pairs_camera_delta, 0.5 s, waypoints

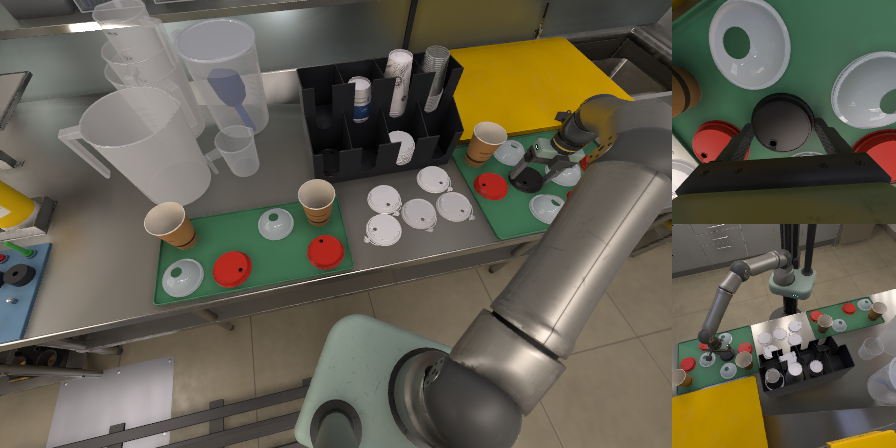R 568 -139 826, -8 49 87, 99 13 2, 88. Base. Head 20 60. Camera 672, 0 -50 -87

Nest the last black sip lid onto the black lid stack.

position x=+0 y=-14 z=-25 rotation rx=+0.1 ry=+0.1 rz=+0.1 grip=-6 | base forward=+0 left=+0 turn_left=+0.0
